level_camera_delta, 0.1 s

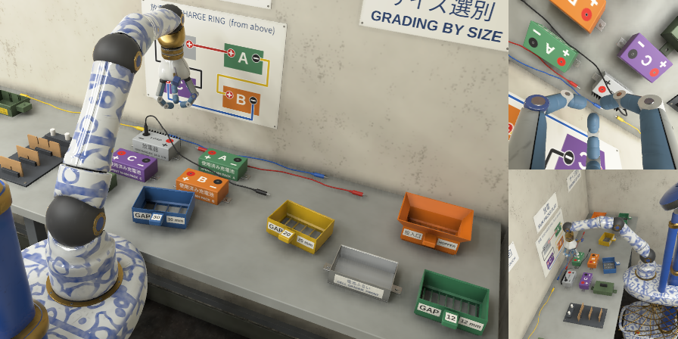R -182 656 1340, 5 100 1, -95 5 30, 22, tips 0 -19 133, 16 10 132, -17 10 133. Base. Camera 1690, 3 54 84, 100 -6 0

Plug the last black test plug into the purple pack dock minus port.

R545500474502528499501t500500500i500500500m500500501 B500500500
